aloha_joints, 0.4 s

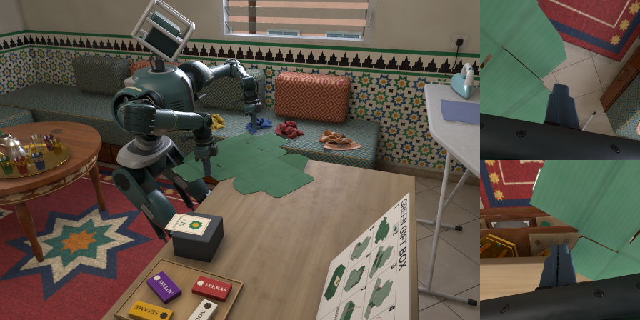R joints 116 47 -122 139 -91 68 -105, 303 -166 37, 5 1 -100, -21 98 0, 0. L joints 64 84 -68 140 78 -86 63, 317 305 41, 14 2 -99, -13 99 1, 0. Torso joints 290. Base. Camera 892 -1221 725, -35 81 -47, 92 39 -2
[1.117, 1.465, -1.180, 2.438, 1.363, -1.504, 1.094, 0.00, 2.020, 0.829, -2.136, 2.423, -1.584, 1.191, -1.829, 0.00, 0.290, 0.000, 0.000, 0.000]

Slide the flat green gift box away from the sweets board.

[1.101, 1.467, -1.191, 2.437, 1.341, -1.488, 1.095, 0.00, 2.009, 0.828, -2.143, 2.425, -1.605, 1.184, -1.822, 0.05, 0.290, 0.000, 0.000, 0.000]
